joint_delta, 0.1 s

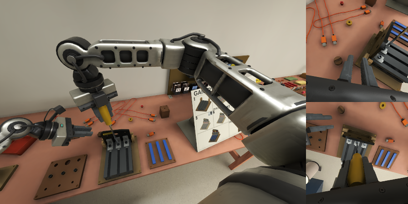R joints 98 11 -88 90 -82 93 -120, 415 20 266, 0 0 -100, 33 -94 0, 25. L joints 48 48 -57 93 -83 58 129, 488 126 131, 15 -70 -70, -98 -20 -1, 18. Torso joints 477. Base. Camera 117 -35 540, 70 -31 -64, -41 -91 0

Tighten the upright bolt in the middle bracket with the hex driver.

R499501499496499500495490 L500500500499500500500500 B500500500
